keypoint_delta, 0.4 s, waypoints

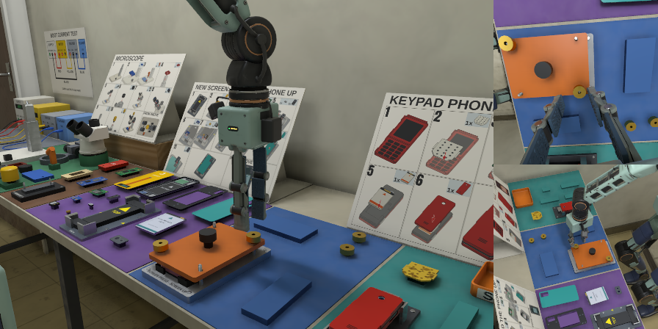R -1 270 654, -1 100 0, 52 1 85, 44. Base. Camera 366, -1 27 96, 100 3 0

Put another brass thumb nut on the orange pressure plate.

R579513509552500494451499508 B500500500
